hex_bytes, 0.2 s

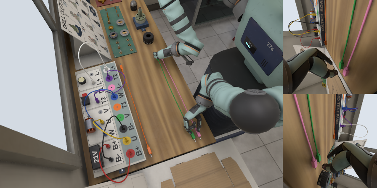R 66 704 582, -24 71 67, -94 0 -34, 11, tips 12 23 104, 13 56 105, 5 37 62. L 192 704 187, 22 71 -67, 95 0 32, 11, tips 13 -22 105, 13 -56 105, 6 -36 62. Base. Camera 746, -3 89 45, 100 3 0

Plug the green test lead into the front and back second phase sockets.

81180F7F9800800800DDA8008008008008008008008008007FF7F3807800800800DD0800800800800800800800800800800800800
